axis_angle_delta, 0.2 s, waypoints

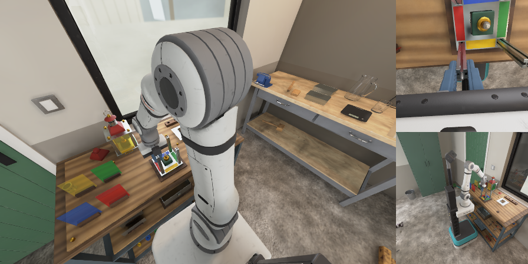R 403 64 172, 0 0 -100, 6 -100 0, 15. Base. Camera -8 105 707, 60 -39 -70, -55 -83 0

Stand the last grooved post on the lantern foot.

position: -0.1 0.1 -0.9; rotation: -0.98 0.13 -0.15 0.2; gripper: 0.0
base: 0.0 0.0 0.0
